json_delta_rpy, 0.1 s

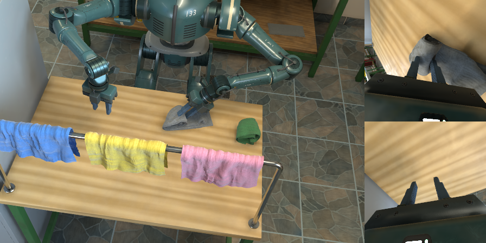R 532 -206 1004, 0 0 -100, 25 97 0, 43. L 383 85 848, 22 -62 -75, -26 71 -66, 29. Base. Camera 1476 117 2210, -61 -2 -79, -12 99 7

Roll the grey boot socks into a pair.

{"left": {"position": {"x": -2.5, "y": 5.0, "z": 1.0}, "rotation": {"roll": 0.9, "pitch": 0.4, "yaw": 0.0}, "grip": 0.29}}
